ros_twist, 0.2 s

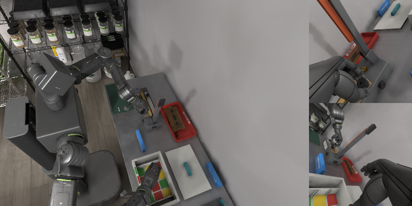R 365 -340 1041, 31 33 -89, 61 65 45, 81, tips 13 -11 103, 18 89 104, 3 89 105, -11 90 102, -24 88 86. L 460 60 960, -1 0 -100, -94 35 1, 16, tips 13 -24 104, 19 -53 105, 4 -54 105, -9 -35 48, -18 -34 43. Base. Camera 232 -575 1978, 26 54 -80, 93 -35 7

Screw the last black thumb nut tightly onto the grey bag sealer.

right_twist: {linear: {x: 0.000, y: 0.000, z: 0.000}, angular: {x: 0.00, y: 0.00, z: 0.00}}
right_gripper: {position: 0.081}
right_thumb: {thumb_x: 0.000, thumb_y: 0.000, thumb_z: 0.000}
right_index: {index_x: 0.000, index_y: 0.000, index_z: 0.000}
right_middle: {middle_x: 0.000, middle_y: 0.000, middle_z: 0.000}
right_ring: {ring_x: 0.000, ring_y: 0.000, ring_z: 0.000}
right_little: {little_x: 0.000, little_y: 0.000, little_z: 0.000}
left_twist: {linear: {x: 0.192, y: 0.065, z: 0.030}, angular: {x: 0.01, y: -0.02, z: 0.92}}
left_gripper: {position: 0.001}
left_thumb: {thumb_x: 0.000, thumb_y: 0.000, thumb_z: 0.000}
left_index: {index_x: 0.000, index_y: 0.000, index_z: 0.000}
left_middle: {middle_x: 0.000, middle_y: 0.000, middle_z: 0.000}
left_ring: {ring_x: 0.001, ring_y: -0.004, ring_z: -0.005}
left_little: {little_x: -0.002, little_y: -0.005, little_z: 0.001}
cmd_vel: {linear: {x: 0.000, y: 0.000}, angular: {z: 0.00}}
